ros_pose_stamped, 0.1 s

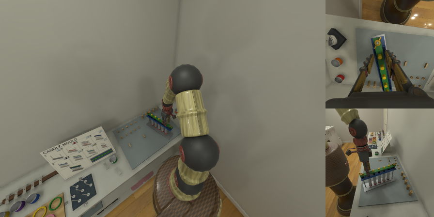R 456 -216 221, 0 0 -100, -16 99 0, 38. Base. Camera 39 142 1057, 52 -39 -76, -60 -80 0
pose: {position: {x: 0.4555, y: -0.2162, z: 0.2205}, orientation: {x: 0.078, y: -0.997, z: 0.001, w: 0.001}}
gripper: {position: 0.0380}
base: {forward: 0.0000, left: 0.0000, turn_left: 0.000}

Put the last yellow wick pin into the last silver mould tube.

pose: {position: {x: 0.4562, y: -0.2166, z: 0.2307}, orientation: {x: 0.078, y: -0.997, z: 0.002, w: 0.001}}
gripper: {position: 0.0600}
base: {forward: -0.0001, left: -0.0001, turn_left: 0.000}
